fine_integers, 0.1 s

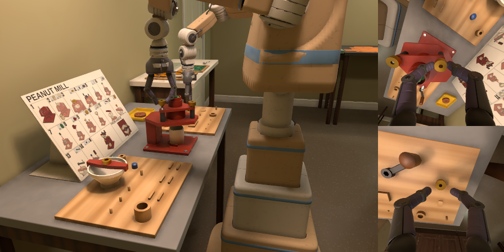R 409 -372 66, 0 0 -100, 10 -100 0, 38, tips 0 -28 146, 0 27 147. L 393 68 197, 0 0 -100, 84 53 0, 20, tips 0 18 146, 0 -19 146. Base. Camera 64 969 478, 23 -90 -37, -97 -24 -2
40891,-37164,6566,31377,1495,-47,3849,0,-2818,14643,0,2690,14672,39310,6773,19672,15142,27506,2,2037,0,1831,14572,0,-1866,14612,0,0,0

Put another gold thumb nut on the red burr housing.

40897,-37159,6566,31377,1496,-50,3891,0,-2842,14649,0,2725,14679,39352,6745,18958,15138,27493,-13,533,0,602,14141,0,-123,13979,-1,-1,-4
